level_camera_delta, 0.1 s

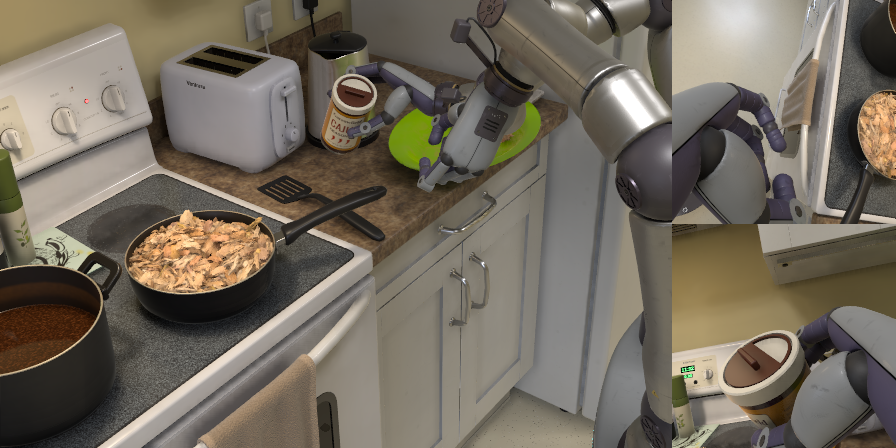R -22 682 1435, -90 43 -11, -36 -55 76, 59, tips 17 10 137, 26 85 138, 6 87 138, -15 86 134. L 89 634 1178, -47 60 65, 25 -62 74, 5, tips 17 -32 113, 25 -70 115, 6 -36 99, -11 -31 88. Camera 1836, -3 53 85, 100 5 0

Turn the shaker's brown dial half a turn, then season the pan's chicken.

R506500436518483504485t500527496i499489499m500489498r500497499 L486513521510486486501t500504500i500502500m500500499r500501500
